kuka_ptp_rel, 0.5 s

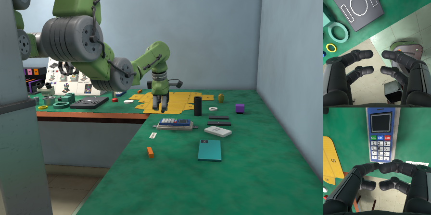R joints -11 -27 69 61 150 107 -48, 505 -99 77, 24 11 -97, -87 -41 -26, 0, tips 0 0 147, 18 11 108, -18 11 108, -18 -11 108. L joints 32 -12 87 38 61 -149 113, 449 429 200, 0 0 -100, -10 -100 0, 15, tips 18 16 131, 18 -15 131, -18 -14 130, -18 15 130. Torso joints 702. Base. Camera -393 -739 398, 78 56 -27, 58 -82 -3

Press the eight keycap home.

R: PTP_REL {A1 -0.69, A2 -0.30, A3 0.86, A4 0.38, A5 -0.82, A6 1.30, A7 0.09}
L: PTP_REL {A1 -0.02, A2 0.12, A3 -0.15, A4 -0.02, A5 -0.07, A6 0.07, A7 -0.05}
L: GRIP(15.2)
